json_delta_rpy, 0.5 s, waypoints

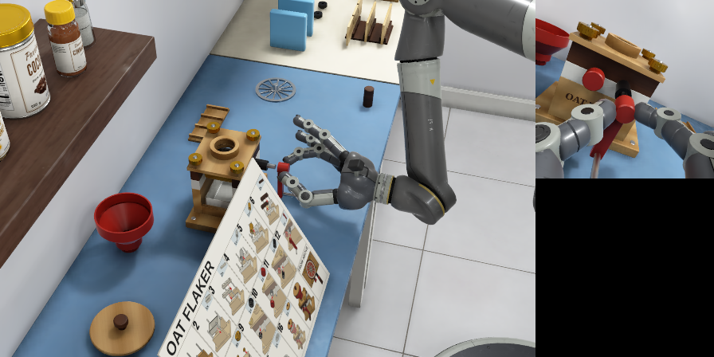R 616 42 110, 100 8 0, 7 -92 39, 15, tips 0 -20 175, 30 96 176, 0 18 177, -30 94 176. Base. Camera 236 1090 1098, 28 -68 -67, -93 -38 -1

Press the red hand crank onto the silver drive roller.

{"arm": {"position": {"x": 15.5, "y": 2.0, "z": -0.4}, "rotation": {"roll": -0.7, "pitch": 0.1, "yaw": -1.5}, "grip": 0.00, "thumb": {"thumb_x": 0.0, "thumb_y": 22.3, "thumb_z": -10.0}, "index": {"index_x": 0.0, "index_y": -0.2, "index_z": 0.1}, "middle": {"middle_x": 0.0, "middle_y": -34.7, "middle_z": -18.1}, "ring": {"ring_x": 0.0, "ring_y": 0.7, "ring_z": 0.3}}, "base": {"forward": 0.2, "left": 0.0, "turn_left": 0.0}}
